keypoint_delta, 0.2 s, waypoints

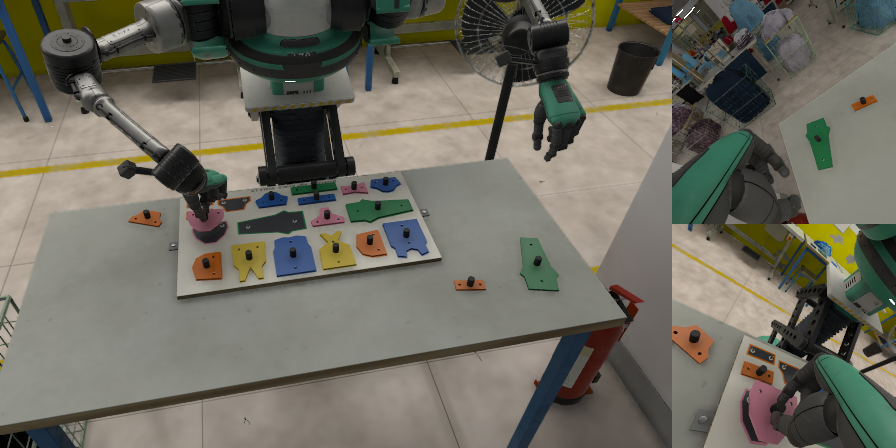R -277 724 824, 0 100 -1, 10 1 100, 1, tips 15 36 124, 16 60 125, 7 45 62, -11 42 56, -22 42 51. L 424 609 888, 0 100 0, -27 0 96, 12, tips 15 -27 125, 15 -66 126, 7 -43 74, -10 -40 66, -21 -39 59. Base. Camera 783, 0 68 74, 100 0 0

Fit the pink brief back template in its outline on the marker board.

R503515500502501505499501496t501509497i502491497m500500500r500500500l500500500 L500500500498500504501500496t500500500i500500500m500500500r500500500l500500500 B500500500
